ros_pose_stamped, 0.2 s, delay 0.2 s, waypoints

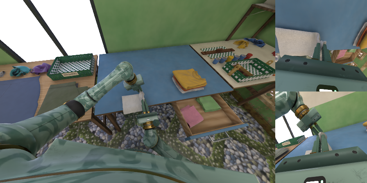R 409 15 887, 92 32 23, 35 -94 -6, 4. L 501 54 874, 17 -35 -92, 30 -87 39, 8. Base. Head 9 54. Camera 135 11 1371, 58 9 -81, 15 -99 0
right_pose: {position: {x: 0.4091, y: 0.0153, z: 0.8866}, orientation: {x: -0.614, y: -0.085, z: -0.769, w: 0.157}}
right_gripper: {position: 0.0043}
left_pose: {position: {x: 0.5013, y: 0.0537, z: 0.8737}, orientation: {x: 0.966, y: 0.168, z: 0.054, w: 0.191}}
left_gripper: {position: 0.0081}
base: {forward: 0.0000, left: 0.0000, turn_left: 0.000}
head: {pan: 0.151, tilt: 0.949}

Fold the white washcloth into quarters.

right_pose: {position: {x: 0.3982, y: 0.0425, z: 0.8860}, orientation: {x: -0.587, y: -0.202, z: -0.781, w: 0.067}}
right_gripper: {position: 0.0000}
left_pose: {position: {x: 0.4938, y: 0.0748, z: 0.8733}, orientation: {x: 0.961, y: 0.166, z: 0.057, w: 0.213}}
left_gripper: {position: 0.0066}
base: {forward: -0.0001, left: 0.0000, turn_left: 0.000}
head: {pan: 0.154, tilt: 0.949}
